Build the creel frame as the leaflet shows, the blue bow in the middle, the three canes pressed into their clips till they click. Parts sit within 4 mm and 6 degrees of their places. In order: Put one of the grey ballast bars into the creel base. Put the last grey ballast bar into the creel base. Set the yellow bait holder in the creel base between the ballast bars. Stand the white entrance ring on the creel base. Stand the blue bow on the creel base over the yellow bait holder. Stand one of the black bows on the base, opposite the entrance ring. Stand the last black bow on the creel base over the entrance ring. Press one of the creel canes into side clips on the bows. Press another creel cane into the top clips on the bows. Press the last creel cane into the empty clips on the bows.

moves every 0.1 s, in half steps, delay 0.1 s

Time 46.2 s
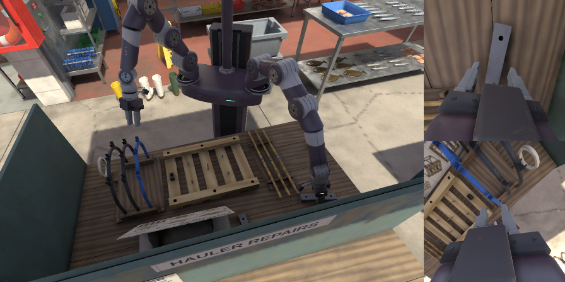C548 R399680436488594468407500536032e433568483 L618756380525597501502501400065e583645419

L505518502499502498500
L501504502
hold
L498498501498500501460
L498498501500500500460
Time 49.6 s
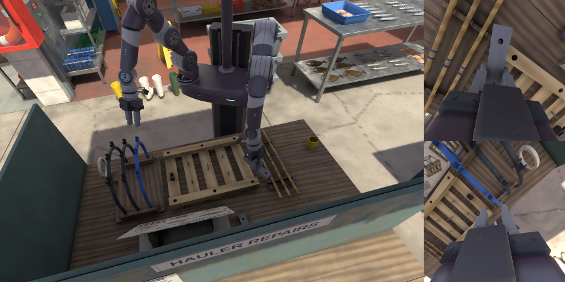C548 R398680436488594468407500536032e432568482 L544739414516596479419500442034e540616444

L401498547501530502500e435502527
L403500548501530502500e436506529
L404502546501528502500
L415504541501524502500
L430506534501520502500
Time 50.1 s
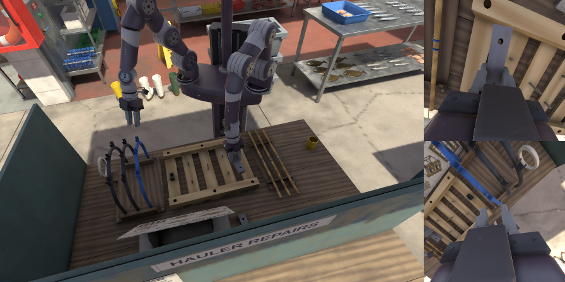C548 R398680436488594468407500536032e432568482 L518741426510597476406501465034e522617451

L453512522499514503500
L473518512498508501500
L490510507500504500500
hold
hold
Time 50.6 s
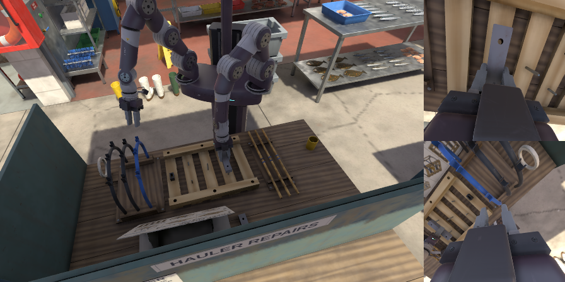C548 R398680436488594468407500536032e432568482 L507746431507597475403501476034e514622455

hold
hold
L501494502
L504496498
L508500490
L510506489
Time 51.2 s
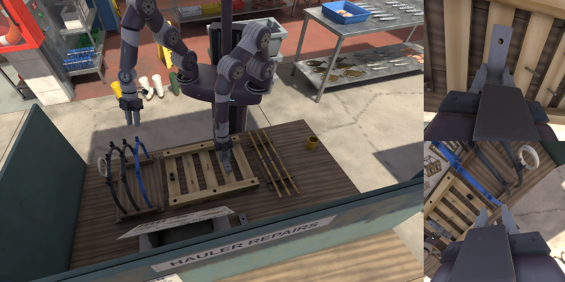C548 R398680436488594468407500536032e432568482 L507746430507597475403500476034e514622454

L506510495
L503514501
L501520502
L501522502
L501520502
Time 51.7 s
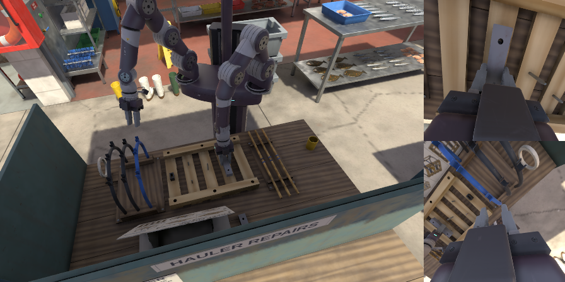C548 R398680436488594468407500536032e432568482 L508752429507597475403501476034e515627453

L501516502
L501510502
L502502504
hold
hold
L503502501498500501520
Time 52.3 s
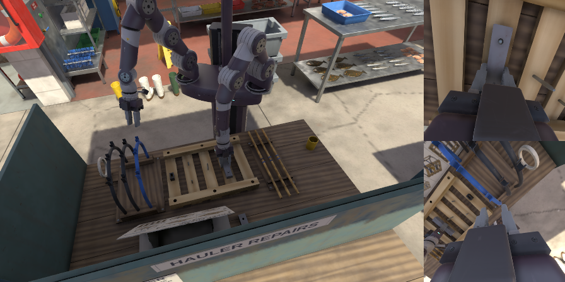C548 R398680436488594468407500536032e432568482 L508756429507597475403501476034e515633453

hold
L503500501500500500500
hold
L503496501
L503478503
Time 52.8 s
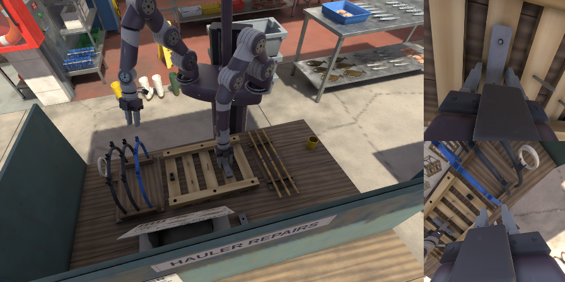C548 R398680436488594468407500536032e432568482 L508757429507597475403500476054e514633453

L507460501
L525448482
L543442459497500499533
L557438441
L562436434497500499500
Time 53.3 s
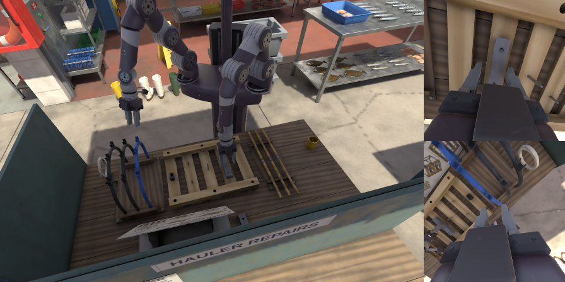C548 R398680437488594468407500536032e432568482 L512746425506596474403500476071e520623451

L563438430
Re501500502 L562442428497498497500e538450454
L558452419
L552462411497500497500
L544476403495500498500
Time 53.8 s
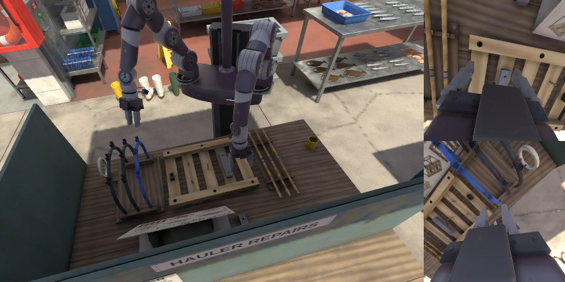C548 R398680436488594468407500536032e432568482 L528731405506596473403499476087e532609440

L534490397
L524504394497500497500
L515516394497500497500
L509524395495500498500
L502530398495500498500
